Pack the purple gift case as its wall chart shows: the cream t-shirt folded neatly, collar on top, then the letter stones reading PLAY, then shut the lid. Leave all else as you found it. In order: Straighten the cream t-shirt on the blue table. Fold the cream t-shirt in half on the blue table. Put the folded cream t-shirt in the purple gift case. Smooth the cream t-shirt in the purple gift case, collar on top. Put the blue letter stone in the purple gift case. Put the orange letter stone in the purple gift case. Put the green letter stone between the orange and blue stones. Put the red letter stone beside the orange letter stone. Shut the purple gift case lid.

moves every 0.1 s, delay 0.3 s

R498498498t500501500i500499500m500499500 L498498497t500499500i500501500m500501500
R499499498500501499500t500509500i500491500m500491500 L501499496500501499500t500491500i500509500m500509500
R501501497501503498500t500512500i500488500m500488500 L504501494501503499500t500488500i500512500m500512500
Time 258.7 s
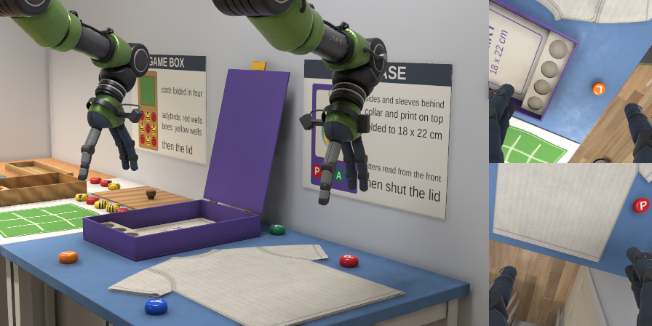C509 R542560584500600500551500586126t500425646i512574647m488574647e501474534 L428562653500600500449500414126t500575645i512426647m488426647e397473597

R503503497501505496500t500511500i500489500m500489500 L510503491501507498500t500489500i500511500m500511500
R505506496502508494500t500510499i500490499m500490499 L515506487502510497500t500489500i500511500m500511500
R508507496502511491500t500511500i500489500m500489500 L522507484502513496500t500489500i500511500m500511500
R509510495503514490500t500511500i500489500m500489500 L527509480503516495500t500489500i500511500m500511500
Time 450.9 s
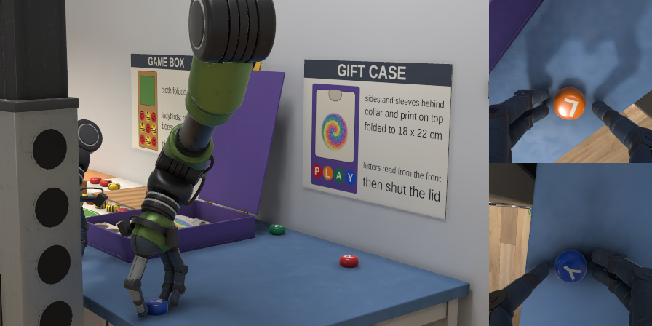C509 R462604565500600501557499582050t500466646i512533647m488533647e494491519 L409604639500600500478500402051t500534645i512467647m488467646e352498622

Rt500505500i500495500m500496500 Lt500496500i500504500m500504500
Rt500506500i500494500m500495500 Lt500495500i500505500m500505500
Rm500495500 Lt500495500i500505500
Rt500506500i500494500m500495500 Lt500495500i500505500m500505500
Rt500506500i500494500m500495500 Lt500495500i500505500m500505500
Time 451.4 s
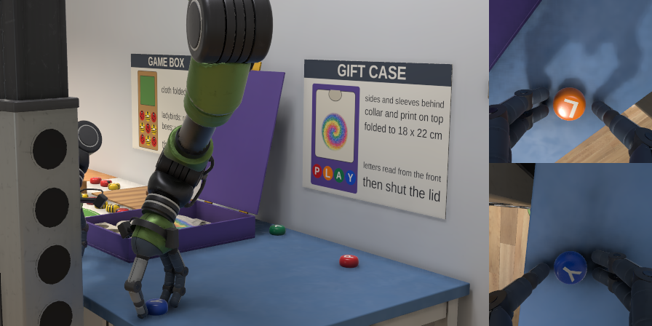C509 R462605565500600501557499582049t500466646i512533647m488533647e493491519 L408605639500600500478500402050t500534645i512467647m488467646e352498622

Rt500506500i500494500m500495500 Lt500495500i500505500m500505500
Rt500501500i500499500m500495500 Lt500495500i500505500m500505500
Rt500502499i500498499m500499500 Lt500499500i500505500m500505500
Rt500507498i500494498m500496499 Lt500497499i500503499m500502499
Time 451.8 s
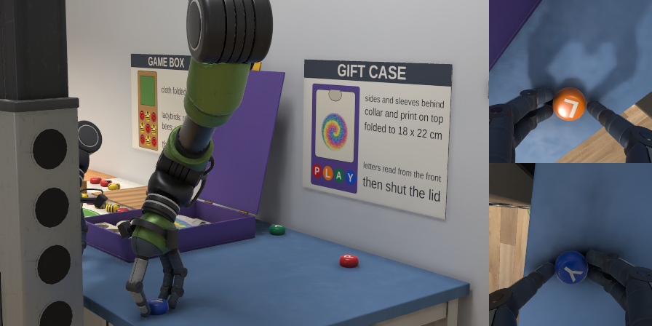C509 R462605565500600501557499582037t500473646i512527647m488528647e493491519 L409605639500600500478500402039t500528645i512472647m488472647e352498622

Rt500513496i500490497m500493498 Lt500492497i500506498m500505498
Rt500516495i500488497m500490497 Lt500486495i500509497m500508497
Rt500514495 Lm500509498
Rm500490497 Li500510497
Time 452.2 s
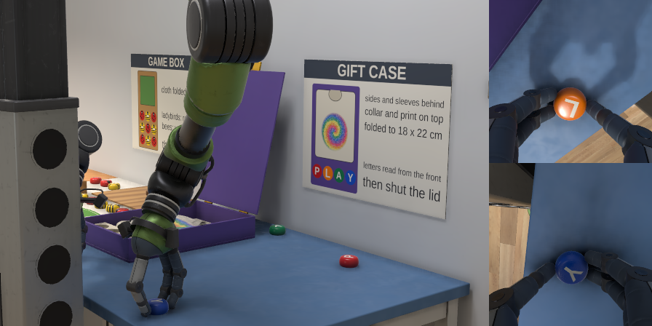C509 R462605565500600501557499582033t500474646i512525647m488525647e493491519 L409604639500600500478500402034t500526646i512476647m488476647e352498622

Lt500488497m500510498
Rm500489497 Li500511497m500510497
hold
hold
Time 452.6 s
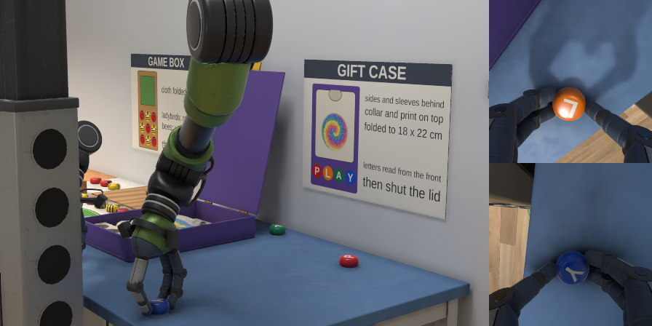C509 R462605565500600501557499582031t500477645i512525647m488525647e493491519 L408605639500600500478500402031t500524644i512476647m488476646e352498622

R500499500 L500498501500501500500
R500497500 L501495501500502500500
R500495500 L501492501500504500500
R500492501500499500500 L501489501500505500500
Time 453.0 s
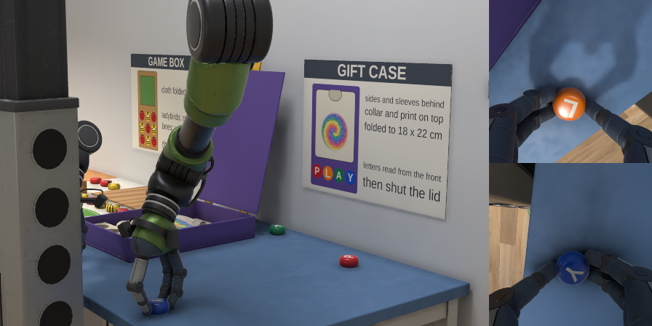C509 R462605565500600501557499582031t500477645i512525647m488525647e493491519 L408605639500600500478500402031t500524645i512476647m488476646e352498622

R500491502 L501486502500507500500
R500489502 L501483502500508500500
R500488503500499500500 L502482503500510500500
R500487503 L502483504500512500500
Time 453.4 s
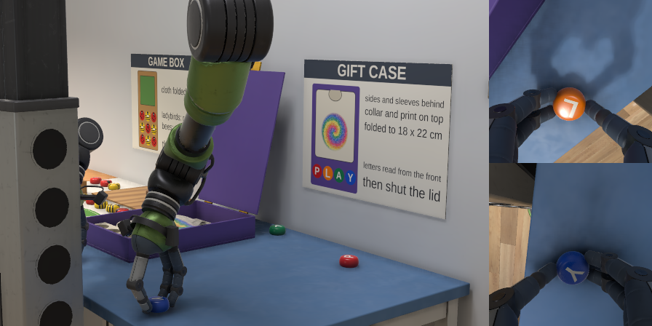C509 R462603565500600501557499582031t500477645i512525647m488525647e493490519 L409603639500600500475500403031t500524645i512476647m488476646e351497622

R501486504500498500500 L502484505500515500500
R501487505500498500500 L502485505501519500500
R501487507501497500500 L503485506501522499500
R500488509502496499500 L503486507502523499500
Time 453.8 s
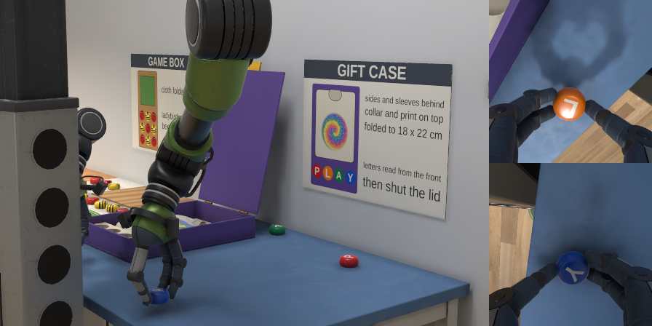C509 R462600566500600501556499583031t500477645i512525647m488525647e493489517 L409597640500600500465500406031t500524645i512476647m488476646e350497623

R500488511502496499500 L504486508501523499500
R500489513502495499500 L504487508501523499500
R500489516502496500500 L505488509501524499500
R500490517502495500500 L504490510502524500500
